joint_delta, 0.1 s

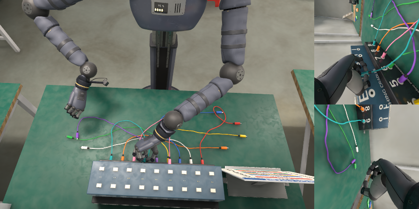R joints -7 69 -48 118 -24 -65 54, 368 -431 910, 16 -67 -72, 97 24 -1, 10, tips 17 29 106, 18 65 108, 7 43 74, -10 40 66, -21 39 60. L joints 38 11 -64 74 31 -30 -50, 602 -77 929, 71 -2 -71, 3 100 0, 0, tips 15 -36 106, 21 -58 108, 7 -45 62, -10 -44 56, -22 -42 50. Torso joints 868. Base. Camera 791 -37 1760, -49 1 -87, -2 100 2

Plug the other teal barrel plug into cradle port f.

R500500500500500500500500t500500501m500500500r500500499l500500500 L489504504518485491508499t501491496i500510493m500500500r500500500l501501500 B500500500
